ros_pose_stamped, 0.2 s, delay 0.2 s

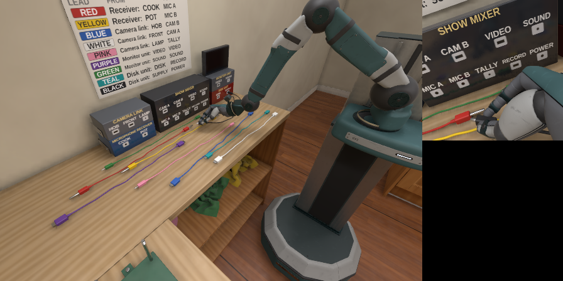R 330 -586 46, 76 -35 -55, -48 -87 -10, 0, tips 15 35 124, 16 57 126, 7 44 66. Base. Camera 880 -37 540, -59 -53 -62, -67 75 0
pose: {position: {x: 0.3305, y: -0.5862, z: 0.0455}, orientation: {x: 0.848, y: -0.239, z: 0.466, w: 0.075}}
gripper: {position: 0.0004}
thumb: {thumb_x: 0.0151, thumb_y: 0.0349, thumb_z: 0.1241}
index: {index_x: 0.0159, index_y: 0.0565, index_z: 0.1261}
middle: {middle_x: 0.0068, middle_y: 0.0441, middle_z: 0.0659}
base: {forward: 0.0000, left: 0.0000, turn_left: 0.000}

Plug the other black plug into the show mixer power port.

pose: {position: {x: 0.2868, y: -0.6029, z: 0.0470}, orientation: {x: 0.765, y: -0.388, z: 0.514, w: 0.020}}
gripper: {position: 0.0000}
thumb: {thumb_x: 0.0163, thumb_y: 0.0474, thumb_z: 0.1199}
index: {index_x: 0.0180, index_y: 0.0443, index_z: 0.1215}
middle: {middle_x: 0.0068, middle_y: 0.0441, middle_z: 0.0629}
base: {forward: -0.0002, left: 0.0000, turn_left: -0.001}
